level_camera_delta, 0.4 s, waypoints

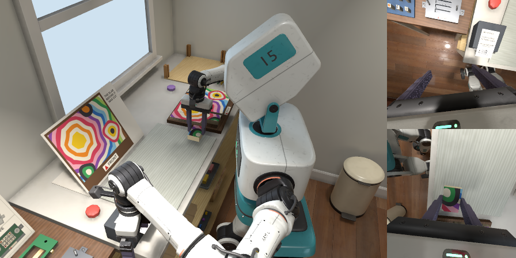R 20 860 1115, 0 100 0, -93 0 37, 55. L -142 752 467, 0 100 0, 7 0 100, 128. Base. Camera 1805, 0 61 79, 100 -1 0

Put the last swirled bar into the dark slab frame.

R526499555500413500490 L500500500 B500500500
